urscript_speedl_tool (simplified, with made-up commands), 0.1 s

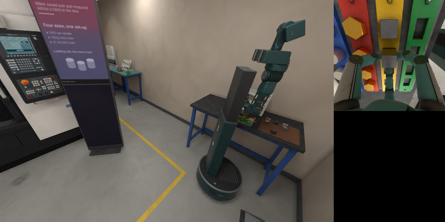R 928 708 1230, 2 100 -2, -96 1 -29, 30, tips 0 -26 152, 22 13 152, -16 9 150. Base. Camera 775, 2 50 87, 100 -4 0

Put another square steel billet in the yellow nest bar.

speedl(in_tool([-0.003, -0.001, 0.025, 0.00, 0.00, 0.00]), a=5)
rq_move(229)
set_thumb([0.000, 0.000, 0.000])
set_index([0.000, 0.000, 0.000])
set_middle([-0.010, 0.000, 0.001])
set_base([0.000, 0.000, 0.00])
